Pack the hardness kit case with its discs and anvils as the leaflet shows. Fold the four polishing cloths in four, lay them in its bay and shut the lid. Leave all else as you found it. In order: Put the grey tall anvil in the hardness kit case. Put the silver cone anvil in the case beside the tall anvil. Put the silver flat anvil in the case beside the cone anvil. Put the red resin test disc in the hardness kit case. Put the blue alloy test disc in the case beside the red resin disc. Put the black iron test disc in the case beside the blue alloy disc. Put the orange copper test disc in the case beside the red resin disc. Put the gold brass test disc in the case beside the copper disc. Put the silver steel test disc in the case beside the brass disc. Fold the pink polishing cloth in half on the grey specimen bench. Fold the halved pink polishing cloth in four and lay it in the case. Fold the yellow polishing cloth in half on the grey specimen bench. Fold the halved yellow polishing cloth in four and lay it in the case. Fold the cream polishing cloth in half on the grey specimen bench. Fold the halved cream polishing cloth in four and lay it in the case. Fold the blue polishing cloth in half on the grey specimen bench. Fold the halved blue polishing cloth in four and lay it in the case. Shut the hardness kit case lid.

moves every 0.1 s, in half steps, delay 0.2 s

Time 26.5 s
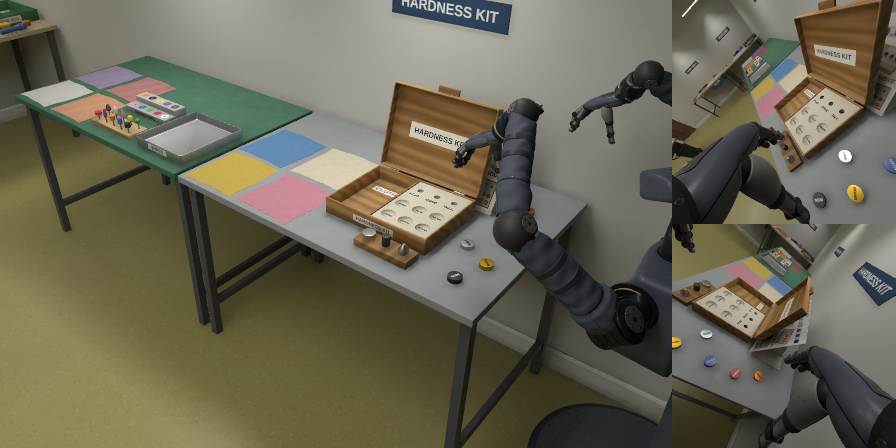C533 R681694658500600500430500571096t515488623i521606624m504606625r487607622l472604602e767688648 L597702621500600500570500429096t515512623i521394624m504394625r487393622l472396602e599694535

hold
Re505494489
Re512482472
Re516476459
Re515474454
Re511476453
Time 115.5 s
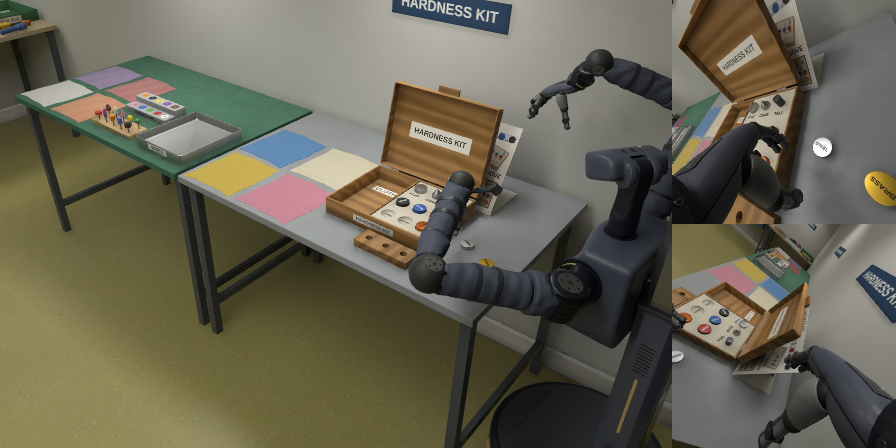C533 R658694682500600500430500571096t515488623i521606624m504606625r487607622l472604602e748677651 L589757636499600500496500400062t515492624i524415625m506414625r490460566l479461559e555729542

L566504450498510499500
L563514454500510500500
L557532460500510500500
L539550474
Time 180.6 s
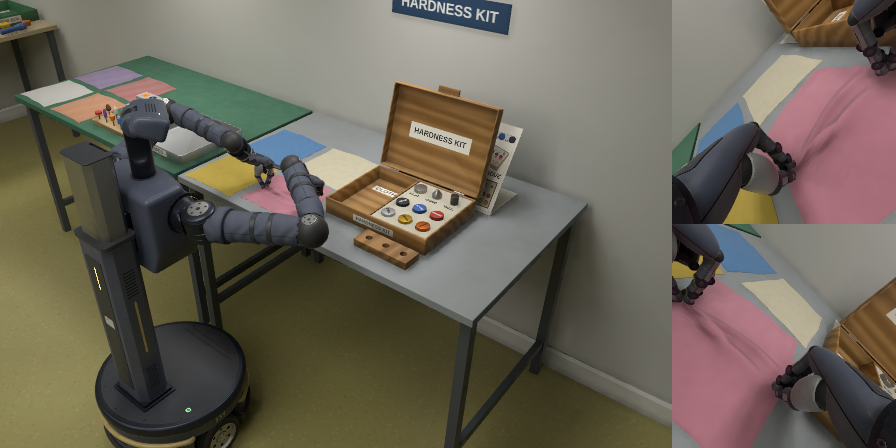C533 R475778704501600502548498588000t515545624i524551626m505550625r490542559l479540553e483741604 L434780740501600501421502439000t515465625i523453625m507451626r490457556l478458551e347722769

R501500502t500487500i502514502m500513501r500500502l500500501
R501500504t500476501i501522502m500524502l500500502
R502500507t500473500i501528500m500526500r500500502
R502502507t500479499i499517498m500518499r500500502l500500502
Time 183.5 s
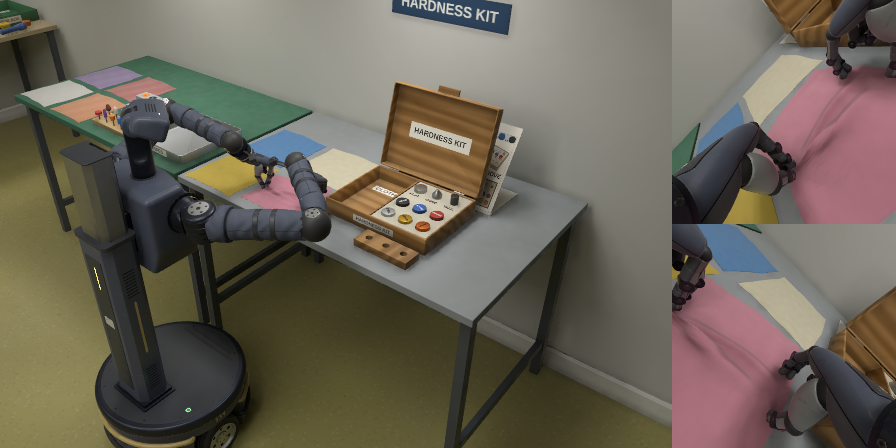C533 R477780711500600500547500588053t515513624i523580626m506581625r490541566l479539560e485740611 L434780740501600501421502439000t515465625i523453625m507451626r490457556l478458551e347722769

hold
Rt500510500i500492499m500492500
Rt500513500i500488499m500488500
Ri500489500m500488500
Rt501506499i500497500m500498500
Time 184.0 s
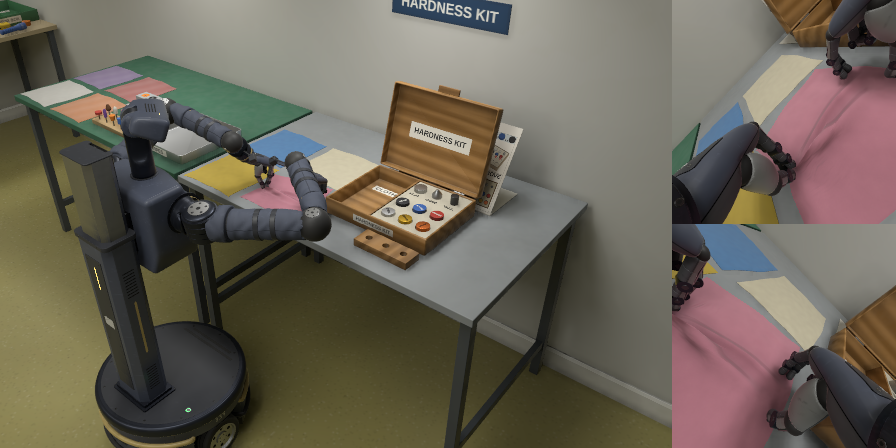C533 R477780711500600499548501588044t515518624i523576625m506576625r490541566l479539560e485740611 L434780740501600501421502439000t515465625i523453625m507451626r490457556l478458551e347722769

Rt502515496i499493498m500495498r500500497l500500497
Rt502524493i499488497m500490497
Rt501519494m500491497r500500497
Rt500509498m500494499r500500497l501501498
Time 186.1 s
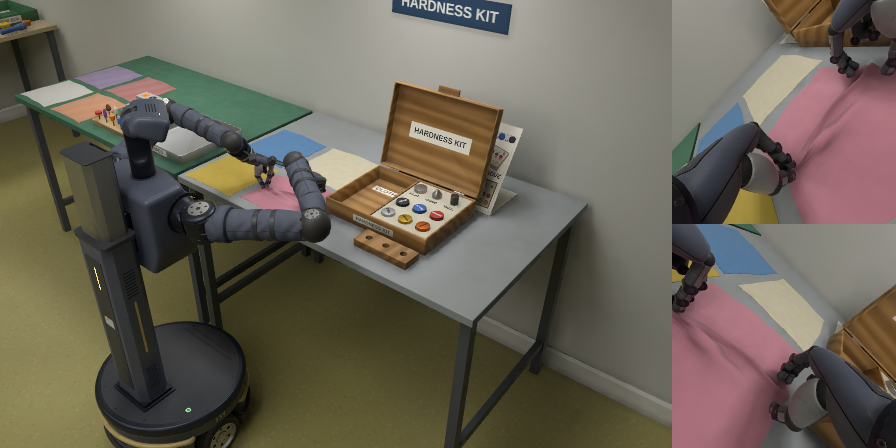C533 R476779710500600500548499588034t515522624i523571625m506572625r490540566l479539559e485740610 L434780740501600501421502439000t515465625i523453625m507451626r490457556l478458551e347722769

R497500495
R499500498
hold
hold
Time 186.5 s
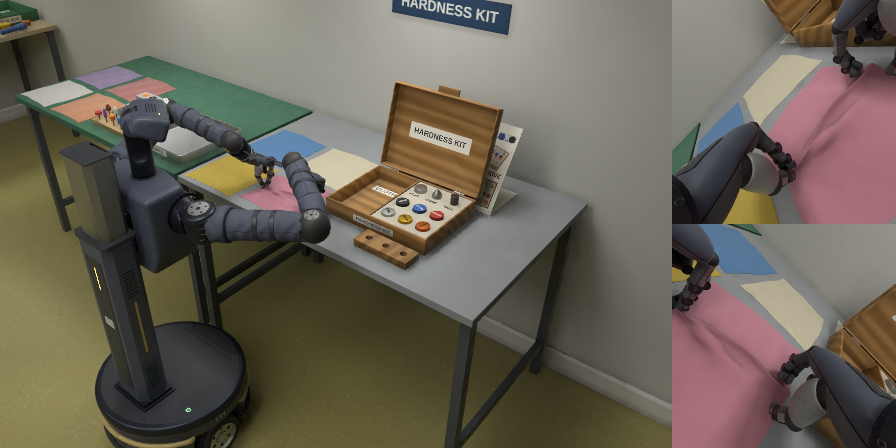C533 R475779708500600500548499588034t515522624i523571625m506572625r490540566l479538559e484740609 L435780740501600501421502439000t515465625i523453625m507451626r490457556l478458551e347722769

hold
R500502500
R500504500
R500506500
R500506500
R500506500502500499500
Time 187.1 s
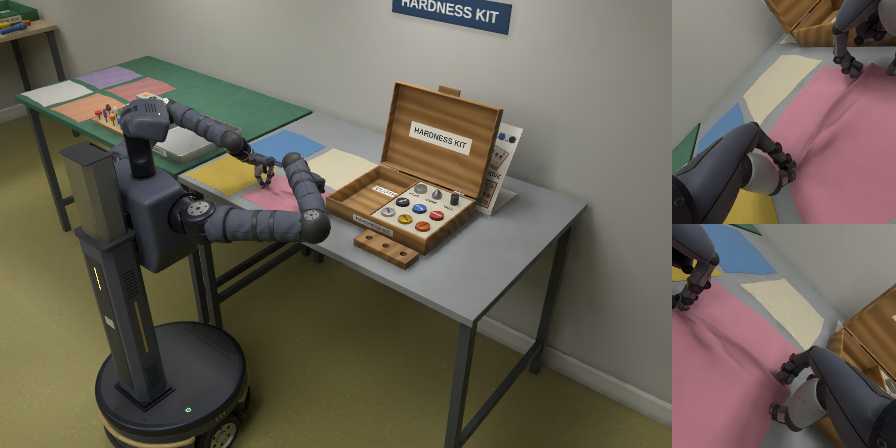C533 R475779708500600500548500588034t515522624i523571625m506572625r490540566l479538559e484740609 L435780740501600501421502439000t515465625i523453625m507451626r490457556l478458551e347722769

R500506500
R500506500500500500500
R499504502
hold
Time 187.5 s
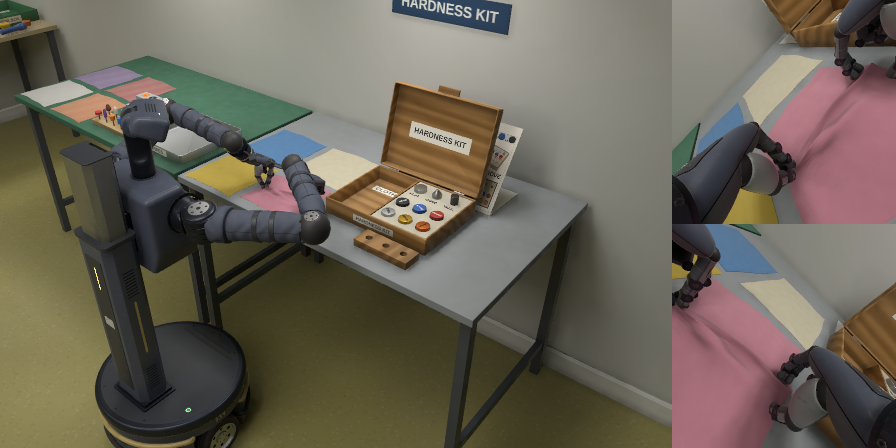C533 R475780708501600501548498588034t515522624i523571625m506572625r490540566l479538559e484741608 L435780739501600501421502439000t515465625i523453625m507451626r490457556l478458551e347722769

hold
Rt500503500i500496500m500496500
Rt500504500i500495500m500495500
Rm500495500
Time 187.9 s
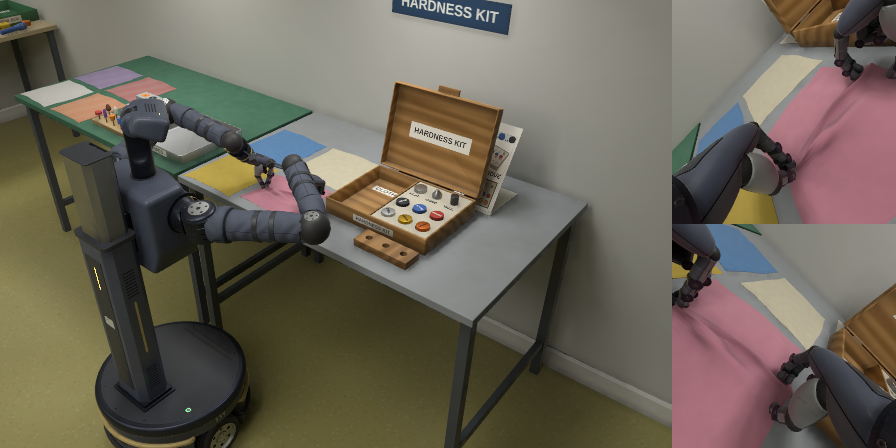C533 R475780708501600501548499588034t515522624i523571625m506571625r490540566l479538559e484741608 L434780740501600501421502439000t515465625i523453625m507451626r490457556l478458551e347722769

Rt500504500i500495500m500495500
Ri500495500m500495500
Rt500503500i500495500m500495500
Rt500504500i500495500m500495500
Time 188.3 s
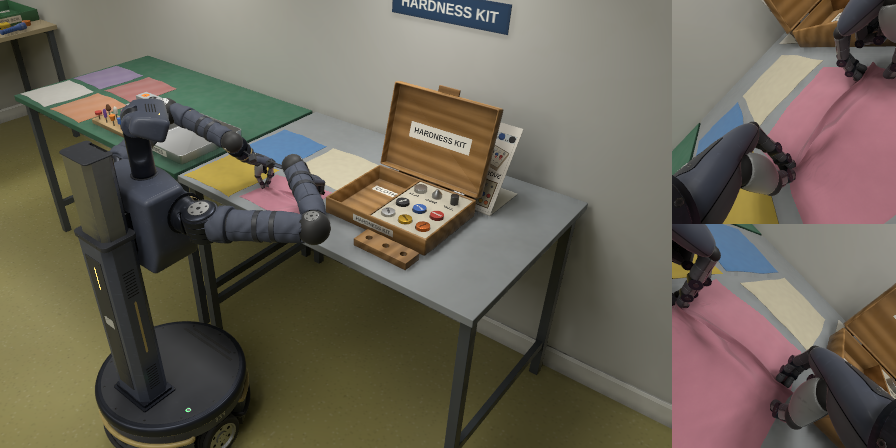C533 R475780708501600501548499588024t515526624i523565625m506565625r490540566l479538559e484741608 L434780740501600501421502439000t515465625i523453625m507451626r490457556l478458551e347722769

Ri500495500m500495500
Rt500504500i500495500m500495500
Rt500504500i500495500m500495500
Rt500504500i500494500m500495500
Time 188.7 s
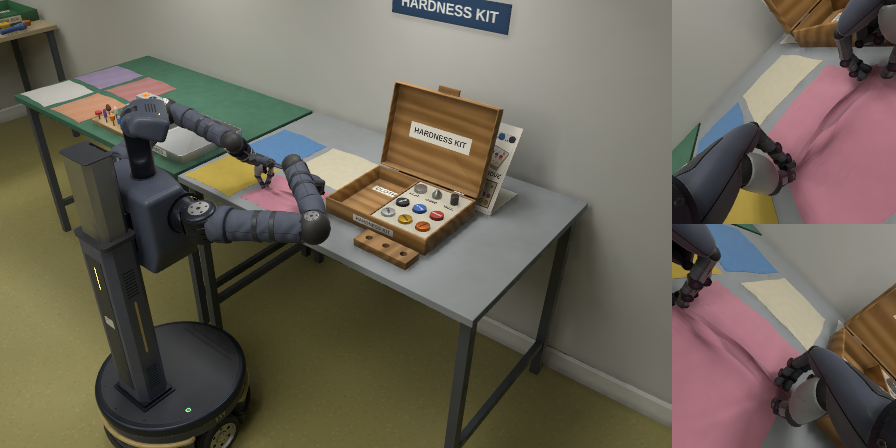C533 R475780708501600501548499588014t515529624i523559626m506558625r490540566l479538559e484741608 L434780740501600501421502439000t515465625i523453625m507451626r490457556l478458551e347722769

Rt500504500i500494500m500495500
Rt500505500i500494499m500495500
Rt500505500i500494499m500495500
Rt500506500m500495500
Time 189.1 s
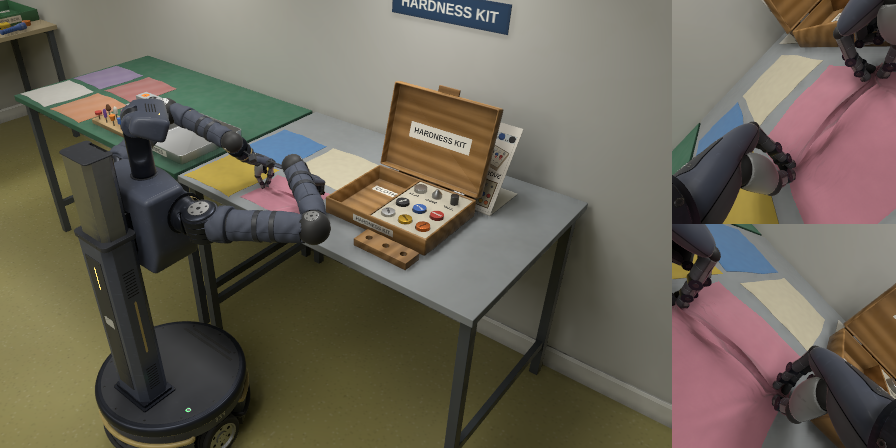C533 R475780708501600501548499588004t515533624i524552626m506552626r490540566l479538559e484741608 L434780740501600501421502439000t515465625i523453625m507451626r490457556l478458551e347722769

Rt500506498i499497499m500497498
Rt501517494i497492497m499492495r500500498l500501499
Rt503527490i496488495m498487493r500500497l501500497
Rt503529488i495486494m498485492r500500497l501501497
Rr500500497
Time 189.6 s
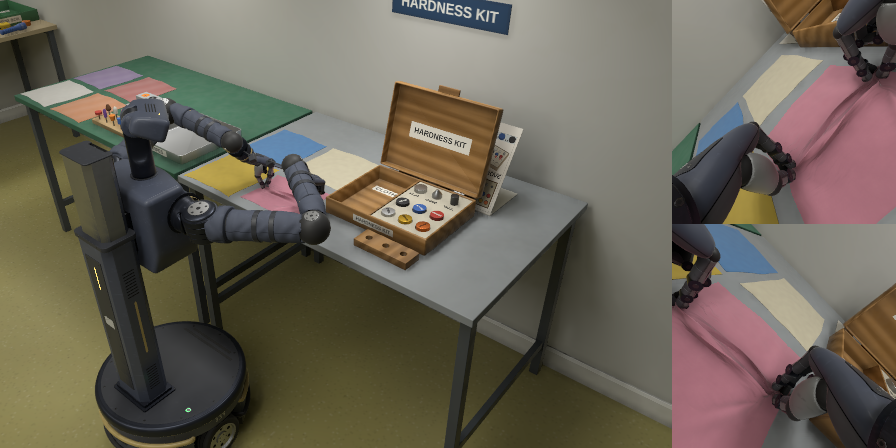C533 R475780709501600501548498588001t515534625i524550626m506551626r490540566l479539559e484741608 L434780740501600501421502439000t515465625i523453625m507451626r490457556l478458551e347722769

Rt504529488m496486492r500500497l501500498
Ri502485494r500500497l500500498
Rr500500497l500500498
Rr500500497l500500498
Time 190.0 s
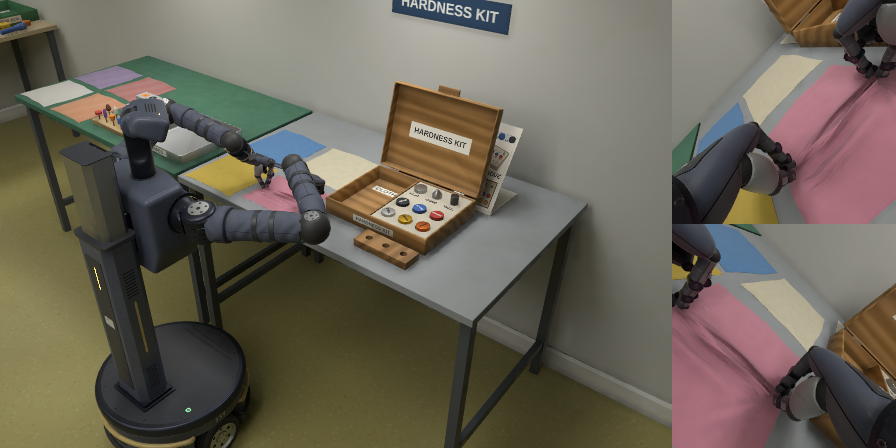C533 R475780709501600501548498588000t513535625i517550625m507549626r490540561l479539555e484741608 L434780740501600501421502439000t515465625i523453625m507451626r490457556l478458551e347722769

R501502498l500501498 L500500500
R499498498r500501498 L500496500
R499492498l500501499e498490499 L500490500
R499486498l500501499 L498484499
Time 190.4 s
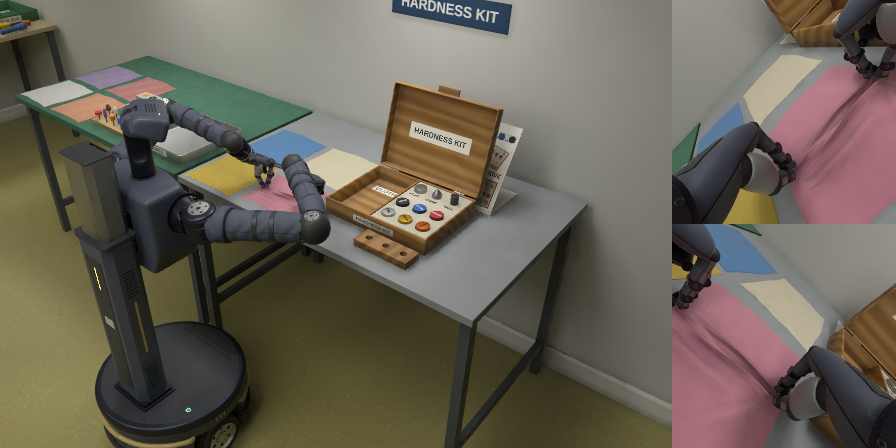C533 R475780708501600501548499588000t514534625i519550625m507550626r490540558l479540552e484741608 L434780739501600501420502439000t515465625i523453625m507451626r490457556l478458551e347722769

R497478497500500500500r499501499 L499480498
R497478497l500501499 L499478498498500501500
R499480498r500501499 L498480499
R499482498r500501499 L498482499
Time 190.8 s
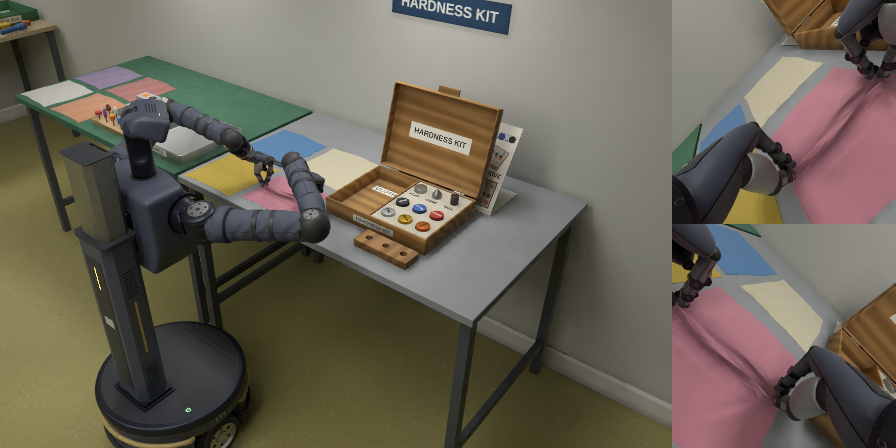C533 R475777708501600501548499588000t514534625i519550625m507550626r490541557l478541551e484739608 L434777739501600501421502439000t515464625i523453625m507451626r490457556l478458551e346721769

R498484499 L500486500
R498490499r500501499 L501490498
R500496500
hold
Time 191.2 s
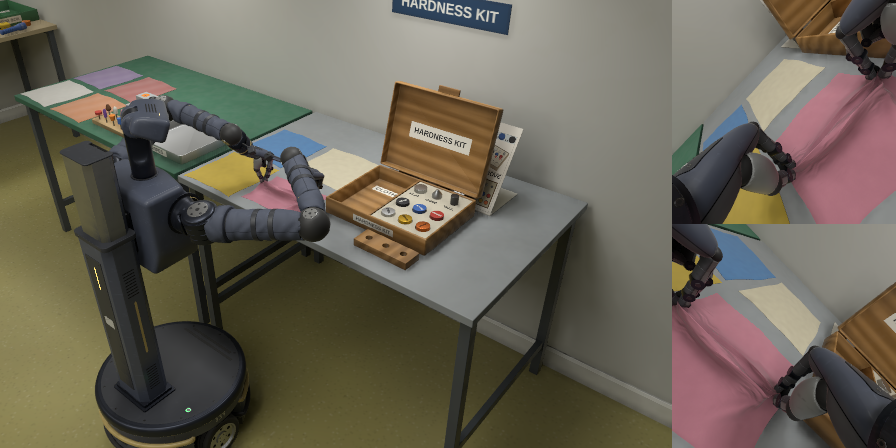C533 R474773707501600501548499588000t514534625i519550625m507549626r490542556l478542551e484738608 L434773739501600500420500439000t515464625i523453625m507451626r490457556l478458551e346720768

hold
hold
R499494498 L498494499
R497486495 L496488499
R496478493 L495478496
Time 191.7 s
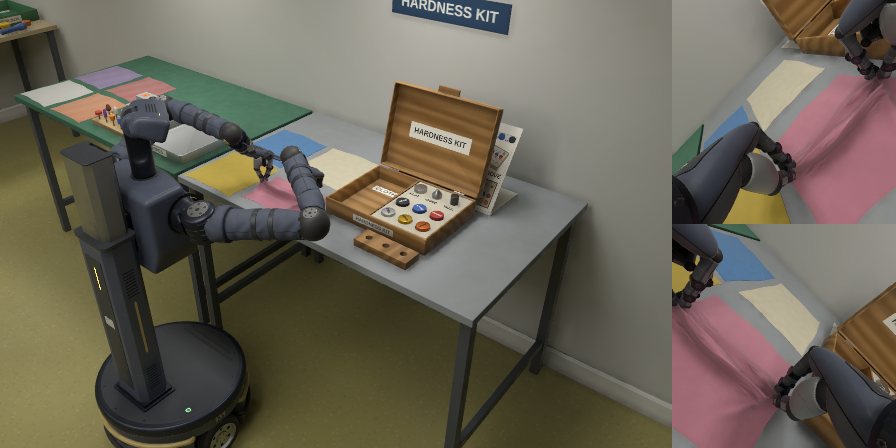C533 R474773707501600501548499588000t514534625i519550625m507549626r490543556l478542551e484738608 L434773739500600500420500439000t515464625i523453625m507451626r490457556l478458551e346719768

R494472492 L493470494e496478493
R494464492 L494466492
R493462490 L492462491
R493462488 L490462491
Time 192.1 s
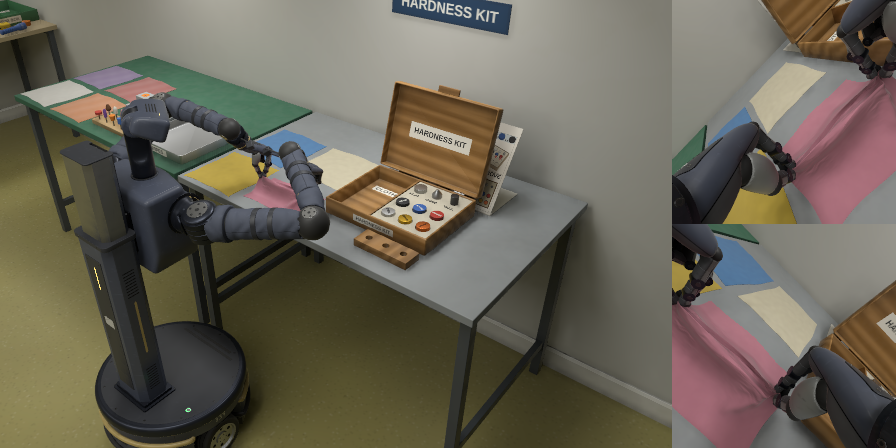C533 R473767706501600501548499588000t514534625i519550625m507549626r490543556l478542551e484737608 L433768738500600500421500439000t515464625i523453625m507451626r490457556l478458551e345717768

R492464485 L490464491
R488466482498500501500 L487466486
R485466481 L484468483
R481470480 L483470480
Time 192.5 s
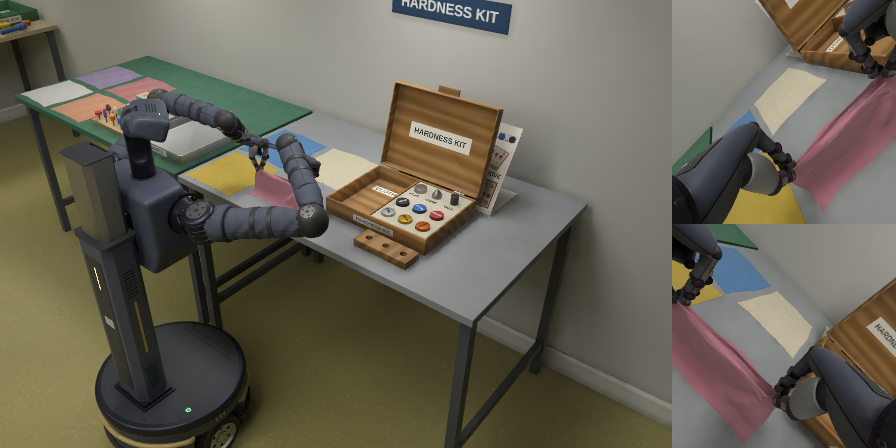C533 R471760703500600501548499588000t514534625i519550625m507549626r490543556l478542551e483734607 L431760736501600500420501439000t515464625i523453625m507451626r490457556l478458551e343713766

R481472478 L481472480499500502500
R483476479 L481474480
R483480480500500500500 L485478481
R487484486 L487484486
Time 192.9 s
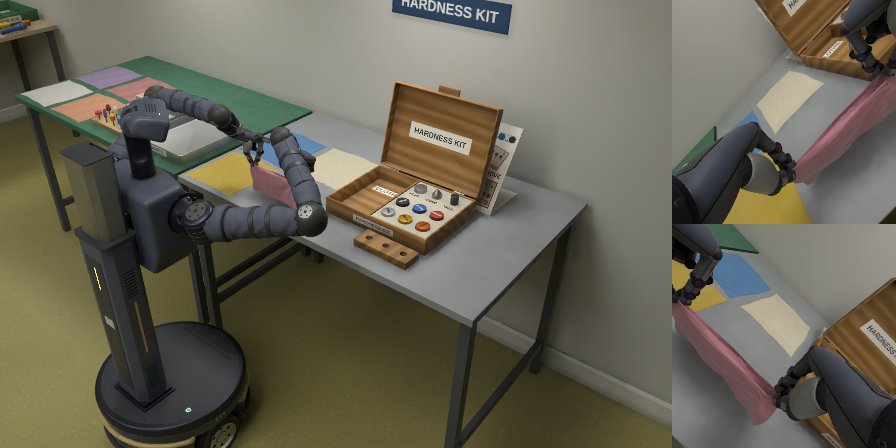C533 R468753698500600500548500588000t514534625i519550625m507549626r490543556l478542551e482732605 L427753731500600500420500439000t515464625i523453625m507451626r490457556l478458551e342709765

R493490490 L490490491
R495494495 L495494496
hold
hold
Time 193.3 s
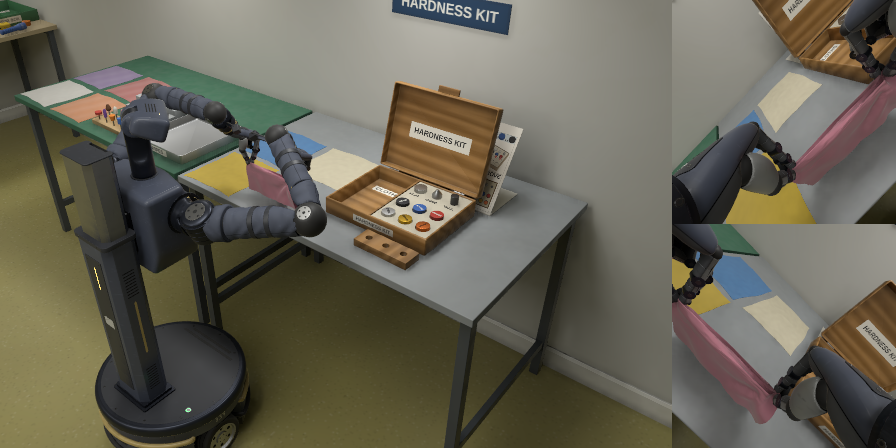C533 R465750695500600500548500588000t514534625i519550625m507549626r490543556l478542551e482732604 L425750729500600500421500439000t515464625i523453625m507451626r490457556l478458551e341707764

hold
hold
hold
hold
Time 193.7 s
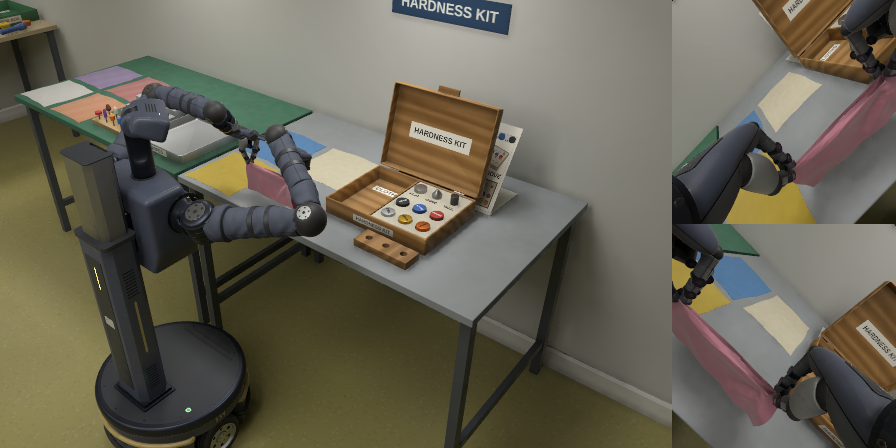C533 R465750695500600500548500588000t514534625i519550625m507549626r490543556l478542551e482731604 L425750729500600500421500439000t515464625i523453625m507451626r490457556l478458551e341707764

hold
hold
hold
L500500500
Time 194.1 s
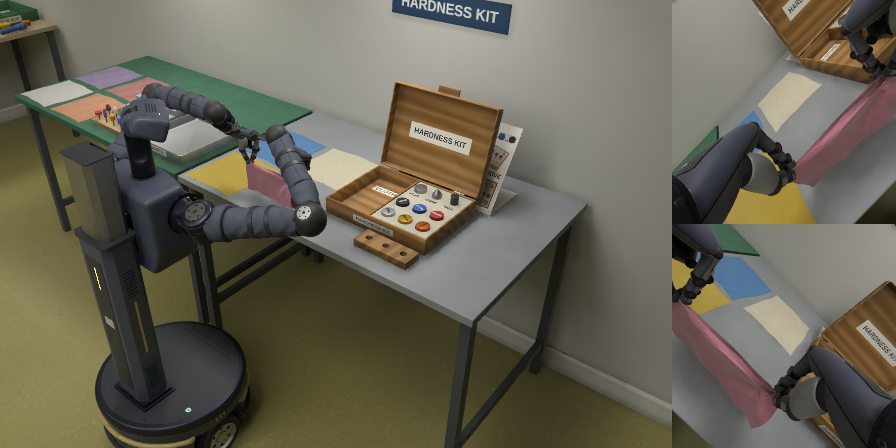C533 R465750695500600500548500588000t514534625i519550625m507549626r490543556l478542551e482731604 L425750729500600500421500439000t515464625i523453625m507451626r490457556l478458551e341707764

hold
hold
hold
hold
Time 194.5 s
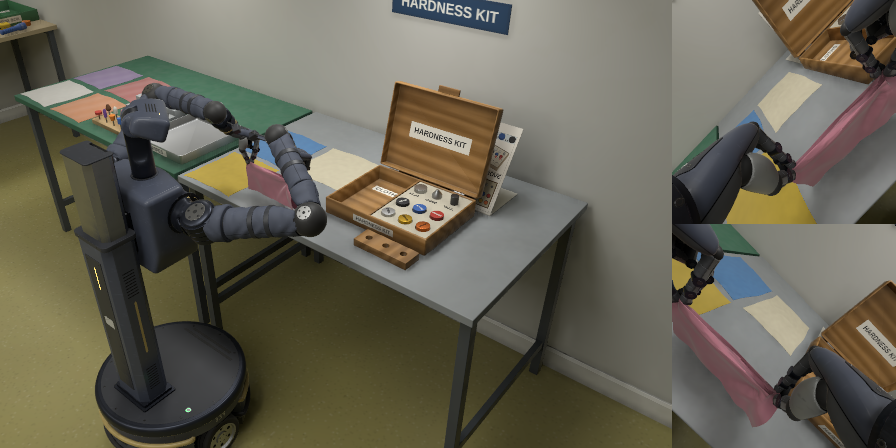C533 R465750695500600500548500588000t514534625i519550625m507549626r490543556l478542551e482731604 L425750729500600500421500439000t515464625i523453625m507451626r490457556l478458551e341707764

hold
R503504503 L501504502
R507508506e499496498 L504508507
R509514511498500501500 L509514511499500502500
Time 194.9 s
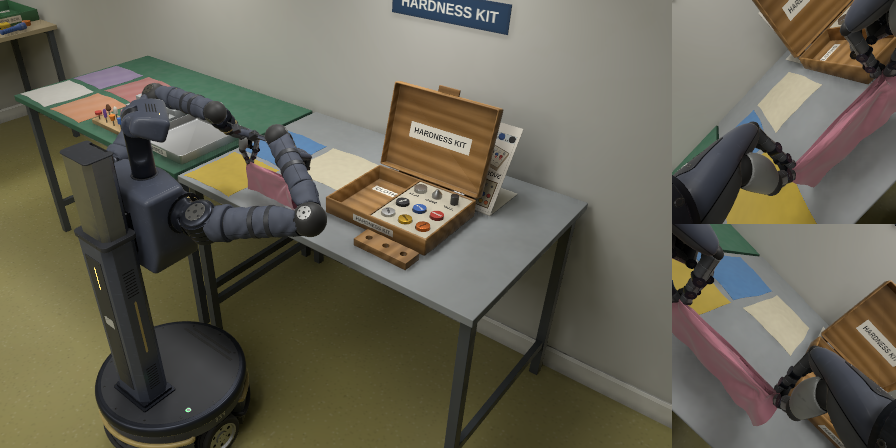C533 R465750695500600500548500588000t514534625i519550625m507549626r490543556l478542551e482731604 L425750729500600500420500439000t515464625i523453625m507451626r490457556l478458551e341707764

R513518514 L512518516497500503500
R516522517496500501500 L515522519497500503500e505510504
R517522520496500501500 L517524521
R517522521495500503500 L517524521497500503500
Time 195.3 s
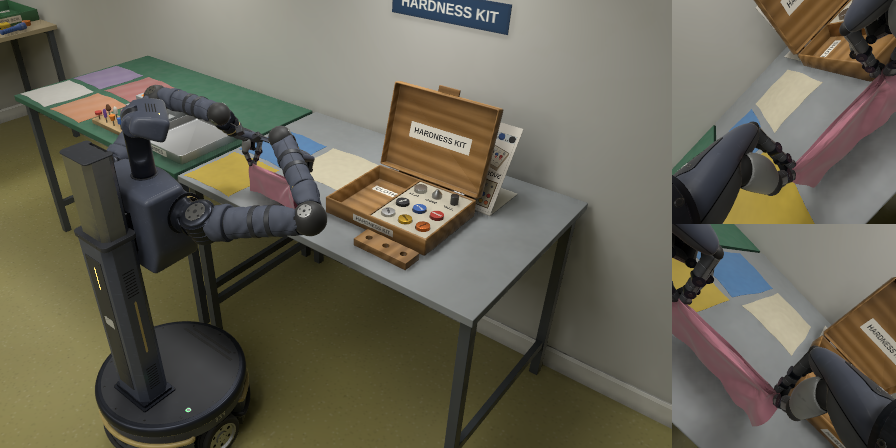C533 R467753698499600499548502588000t514534625i519550625m507549626r490543556l478542551e482731605 L427753731498600498420498439000t515464625i523453625m507451626r490457556l478458551e342709765

R519524522495500503500 L517522521496500505500
R519522522495500503500 L519522522496500505500
R519520522495500503500 L519520522497500503500
R519520522497500503500 L519520522497500503500
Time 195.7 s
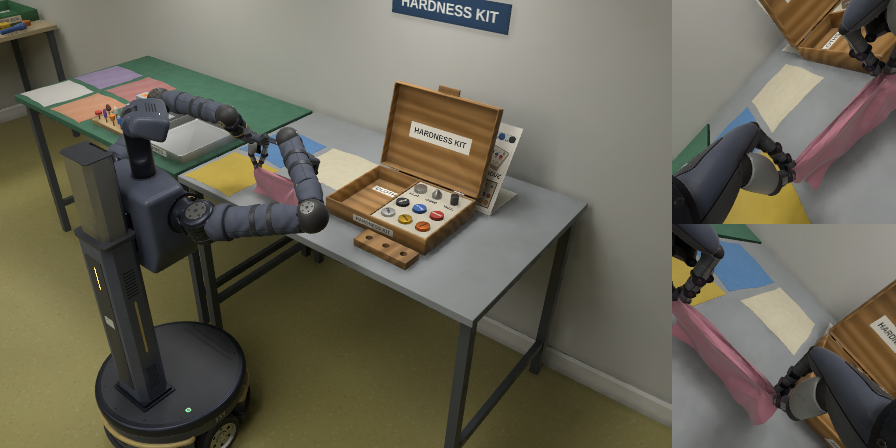C533 R471758703497600495548506588000t514534625i519550625m507549626r490543556l478542551e483732609 L431759736495600496421494440000t515464625i523453625m507451626r490457556l478458551e344712766

R518522524497500503500 L519520522497500503500
R519522522496500501500 L519520522496500505500
R519520522496500501500 L518522524
R519520522495500503500 L518520524497500503500
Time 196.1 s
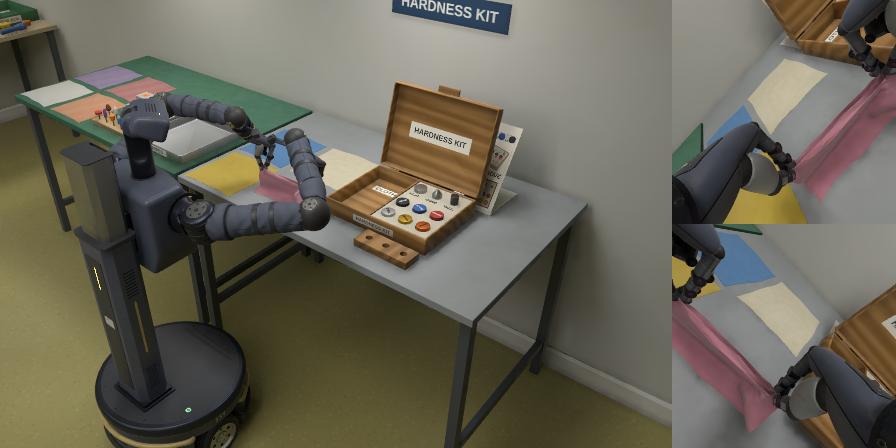C533 R475763708495599491548510587000t514534625i519550625m507549626r490543556l478542551e484733614 L435763741492599494421490440000t515464625i523453625m507451626r490457556l478458551e347715766

R519518522495500503500 L518520524496500505500
R519520522495500503500 L519520522496500505500
R519520522495500503500 L519520522497500503500e511508497
R518520524495500503500 L519520522497500503500
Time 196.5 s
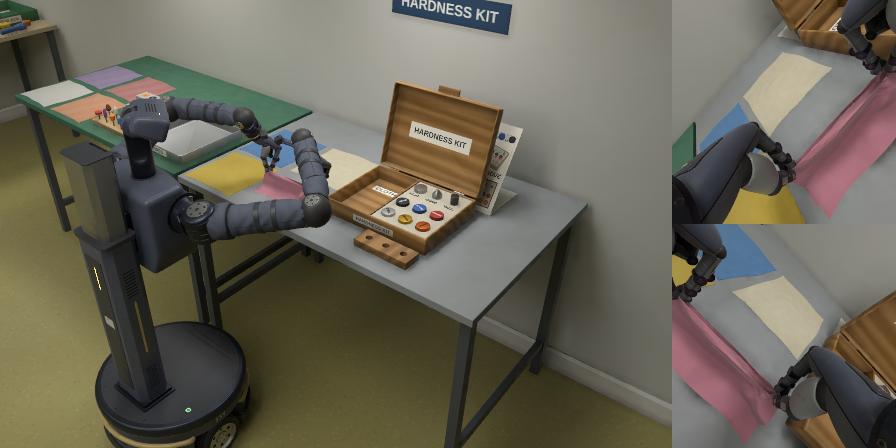C533 R479767712493599487547514587000t514534625i519550625m507549626r490543556l478542551e485734619 L439768746488599491421485440000t515464625i523453625m507451626r490457556l478458551e350719767

R518520524495500503500e501498527 L518518524496500505500
R521520523496500501500e500496523 L518520524496500505500
R521518523496500501500 L519520522497500503500
R521518523495500503500 L519520522497500503500
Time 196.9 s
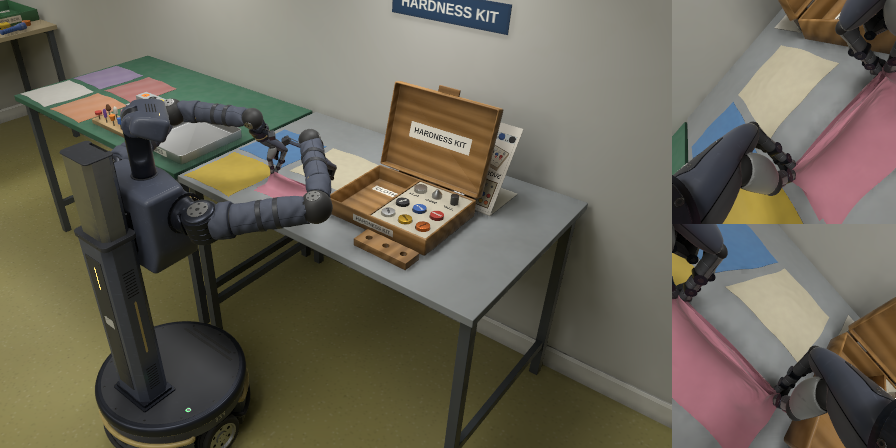C533 R483772717491598483547519586000t514534625i519549625m507549626r490543556l478542551e485734625 L443772751485598488422481441000t515464625i523453625m507451626r490457556l478458551e353722766

R519520522495500503500 L518520524496500505500
R517518520495500503500 L517520521
R515516519 L515516519499500504500
R513512514498500501500 L511510513499500504500
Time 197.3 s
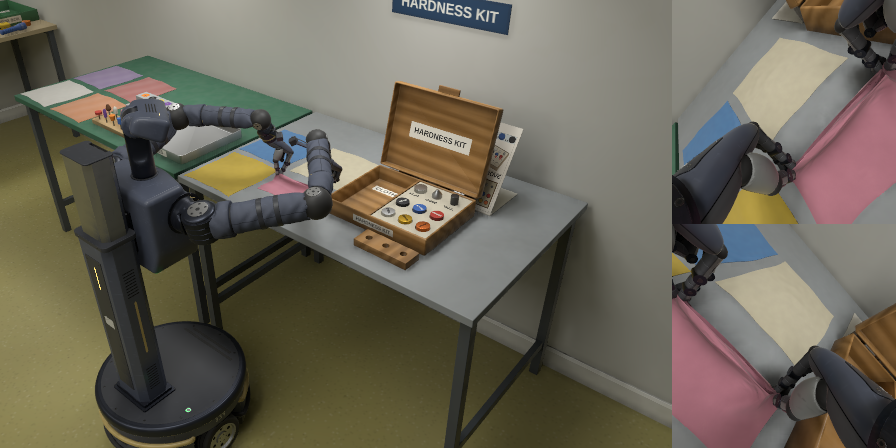C533 R487776722489597479546523585000t514534625i519549625m507549626r490543556l478542551e485735631 L447776756481597485423476441000t515464625i523453625m507451626r490457556l478458551e357726765

R508508509 L507508510
hold
Lt503471488
R500500500
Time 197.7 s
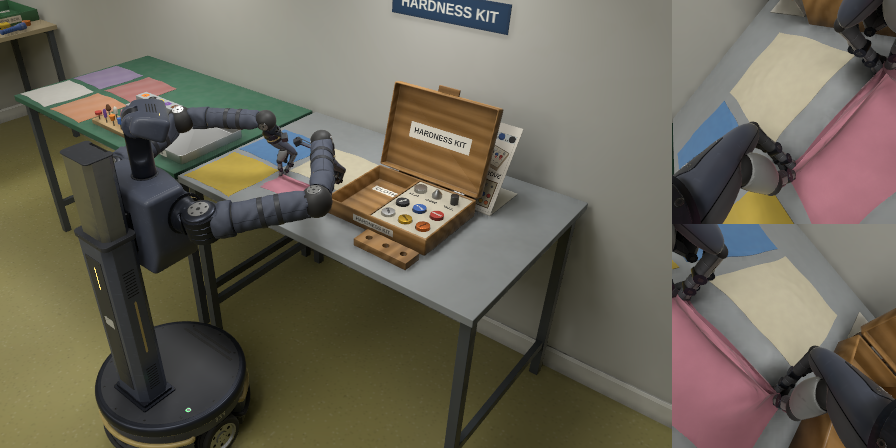C533 R490779725488597478546526585000t514534625i519549625m507549626r490543556l478542551e485736635 L449779758479597485423474442000t515464625i523453625m507451626r490457556l478458551e360728764

hold
Rt504529488 Li496512494m497514492
Rt503520492i502492496m499495495r500499502l500499501 Lt502481492i499503498m498505495r500501502l500501501
R500498500t502502497i504508500m500511499r500498507l501498505 L500500500t500499498i501489502m499489499r500501504l501502506
Rt501489499i503520501m499515499r500498506l500499506 Lt498513500i499478501m500476502r500502508l501502505
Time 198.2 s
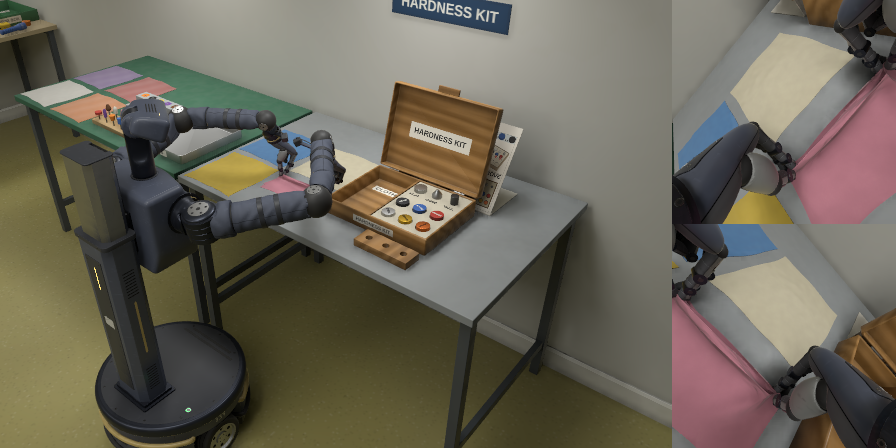C533 R490779725488597478546525585000t514534625i519549625m507549626r490543556l478542551e485736635 L449779758480597485423475441000t516464625i524453625m507451626r490457556l478458551e360728764

Rt500486500i501521500m499520500l501499507 Lt499517500i499479500m500480500r500501505
Rr500500502 Li499485499m500487500l500500502
Rm500507501r500500502 Lt500506500i499494500m500496499r500500502l500500502
Rr500500502 Lm500499500
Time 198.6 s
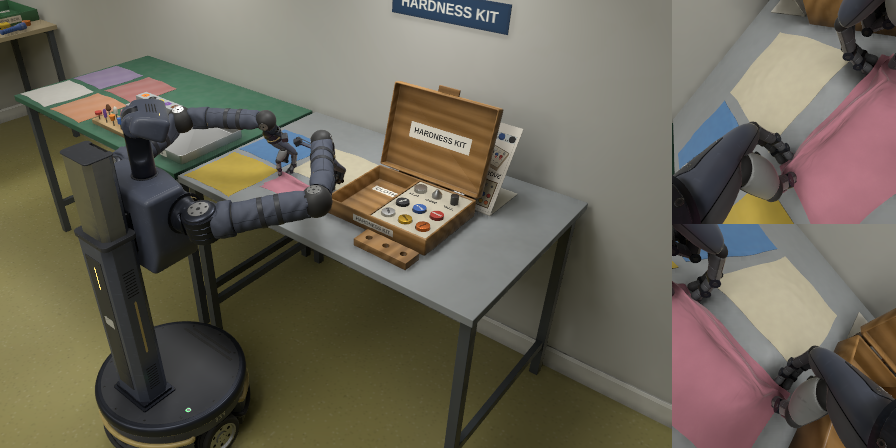C533 R490778725488597478546525585023t515527624i524565626m506565625r490541562l478540557e485736635 L449779758479597485423474441024t515472624i524434626m506432626r490459562l479461556e360728764

Rr500500502 Lr500500502l500500502
Rr500500502 Lt500499500r500500502
R500498500 L500498500
hold
R500498500 L500496500l501500501
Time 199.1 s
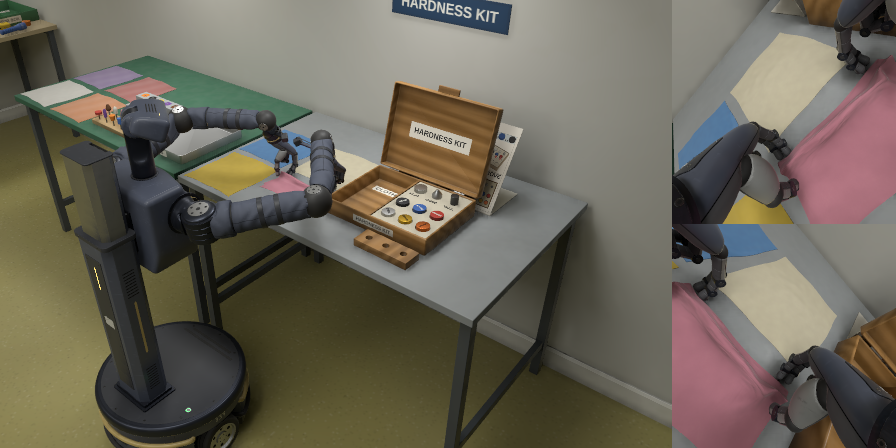C533 R490778725488597478546525585035t515521624i524571626m506572626r490540565l479540559e485736635 L450779758480597485423475441035t515478624i523428626m506428625r490460565l478461559e360728764

R500498500
R500496500
L500498500
hold
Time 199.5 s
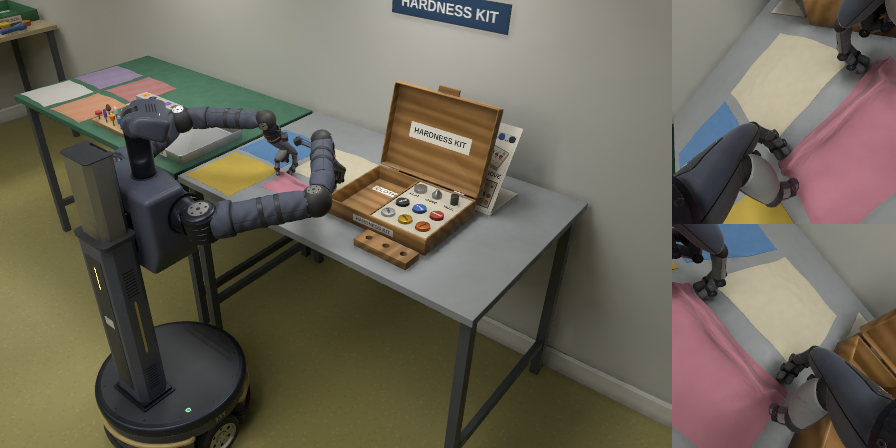C533 R490778725488597478546525585035t515521624i524571626m506572626r490540566l479540559e485736635 L450778758479597485423475441034t515478624i523428626m506428625r490459566l479461560e360728764

L500498500
R500498500
L500498500
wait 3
R500494500 L499494502
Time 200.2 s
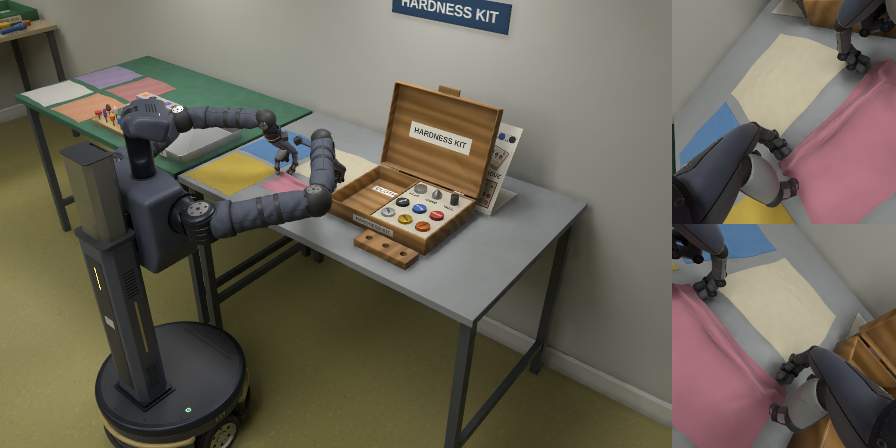C533 R490777725488597478546525585035t515521624i524571626m506572626r490540566l479540559e485736635 L450778758480597485423475441034t515478624i523428626m506428625r490459566l479461560e360728763

R502484501502500499500 L499484502501500498500
R502472501 L499472502501500496500
R501466498505500497500 L496466501504500495500
R495462490510498495500 L489462495507500491500
R488460482515496492500 L482460489510500488500e466468509
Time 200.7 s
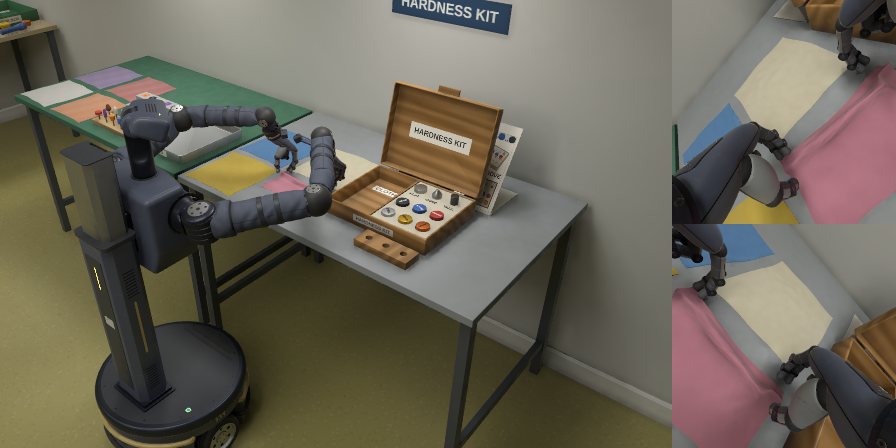C533 R490773725489597479546524585035t515521624i524571626m506572626r490540566l479540559e485734635 L450773759481597486423476441034t515478624i523428626m506428625r490459566l479461560e359726764

R484460477517494490500 L478460483511500484500
R482462476517494492500 L474462482513500485500
R481466478514494494500 L476466483510500486500
R485470481514496494500 L482470484508500488500
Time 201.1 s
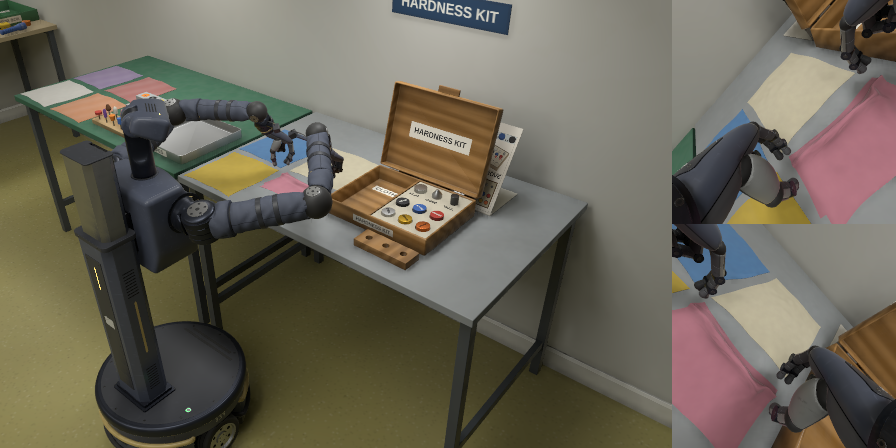C533 R489766722494599489545513588035t515521624i524571626m506572626r490540566l479540559e485733628 L447766757490599492421487440034t515478624i523428626m506428625r490459566l479461560e353721765

R488476484512496495500 L485478487507500491500
R493484490507498496500 L488484490506500493500
R497494495
R498498499
